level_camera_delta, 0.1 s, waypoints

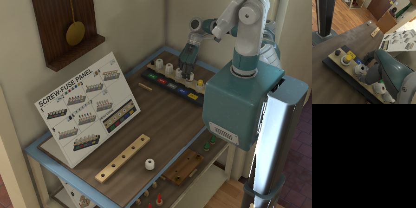R 155 1203 1538, -1 100 -1, -47 -1 -88, 39, tips 15 20 124, 23 73 125, 6 74 125, -10 40 66, -21 39 60. Base. Camera 1309, 0 67 74, 100 0 0

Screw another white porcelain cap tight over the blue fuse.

R500501500500464499490t500505500i500496500m500492500r500499499l499500499 B500500500
